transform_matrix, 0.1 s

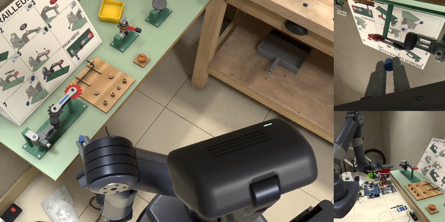R 388 233 93, 99 -10 4, 10 87 -49, 14. Base. Camera -107 352 1147, 37 -31 -87, -56 -83 6
matrix: -0.010 0.104 0.995 0.388 -0.489 0.867 -0.095 0.233 -0.872 -0.488 0.042 0.093; gripper: 0.014
base: 0.000 0.000 0.000

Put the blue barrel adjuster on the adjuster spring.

matrix: 0.115 -0.202 0.973 0.397 -0.383 0.895 0.231 0.263 -0.917 -0.399 0.026 0.078; gripper: 0.009
